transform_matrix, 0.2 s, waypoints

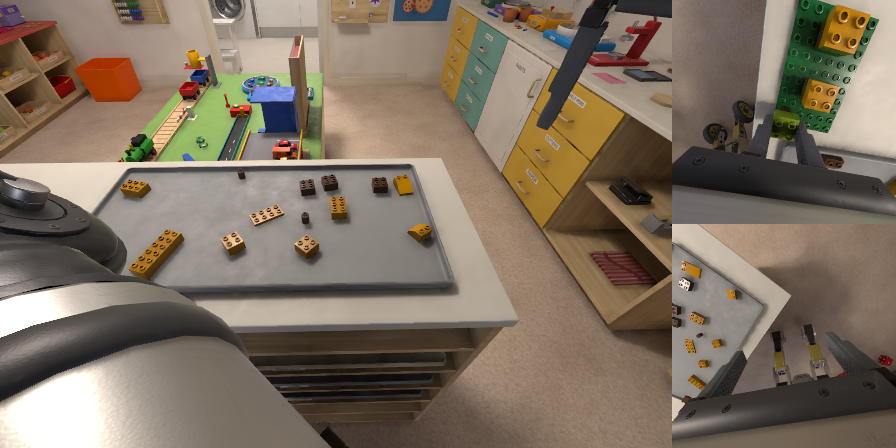R 404 7 317, 0 0 -100, 0 -100 0, 110. L -64 618 45, -1 0 -100, 77 64 0, 30. Base. Head 40 46. Camera 102 51 430, 53 45 -72, 64 -76 0
right matrix: 1.000 0.000 0.000 0.404 0.000 -1.000 0.001 0.007 0.000 -0.001 -1.000 0.317; gripper: 0.110
left matrix: -0.638 0.770 -0.008 -0.064 0.770 0.638 0.002 0.618 0.006 -0.005 -1.000 0.045; gripper: 0.030
base: 0.000 0.000 0.000
head: 0.701 0.800

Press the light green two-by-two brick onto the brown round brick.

right matrix: 1.000 0.000 0.000 0.403 0.000 -1.000 0.000 0.008 0.000 0.000 -1.000 0.317
left matrix: -0.638 0.770 0.005 -0.064 0.770 0.638 -0.001 0.618 -0.004 0.003 -1.000 0.033; gripper: 0.000
head: 0.698 0.800
